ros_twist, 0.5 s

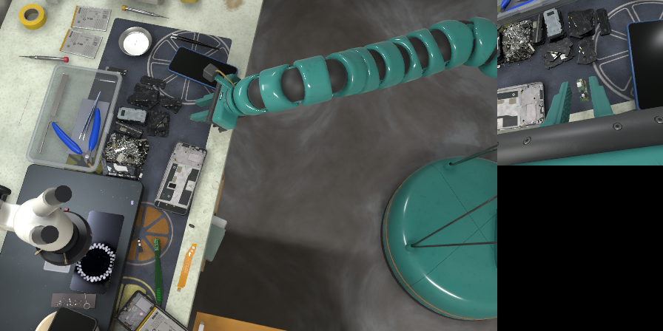R 871 39 799, 68 -3 -73, -4 -100 0, 27. Camera 670 532 1913, 6 -33 -94, -98 -20 1

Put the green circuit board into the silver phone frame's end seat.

twist: {linear: {x: -0.001, y: 0.024, z: -0.011}, angular: {x: 0.04, y: -0.44, z: 0.09}}
gripper: {position: 0.027}
